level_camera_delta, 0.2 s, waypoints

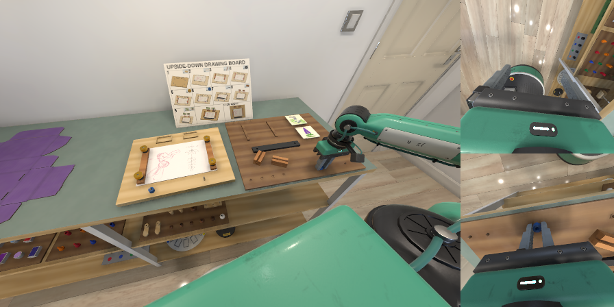R 356 463 384, 0 100 0, -98 0 -21, 18. L -612 442 -181, 1 100 1, -21 0 98, 110. Base. Head -23 46. Camera 486, 0 72 70, 100 0 0

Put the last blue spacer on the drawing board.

R500491500500500500482 B500500500
